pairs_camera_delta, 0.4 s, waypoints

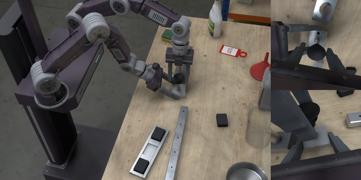R 181 0 1700, 81 44 39, -11 76 -64, 70. L 188 -50 1641, 4 76 65, 98 10 -17, 60. Camera 1321, -7 -65 -76

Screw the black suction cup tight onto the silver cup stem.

R: position x=+0 y=+0 z=-1 rotation rx=+0.0 ry=+0.1 rz=-0.1 grip=-13 | L: position x=+1 y=+0 z=+0 rotation rx=+9.2 ry=-0.6 rz=-3.5 grip=-21
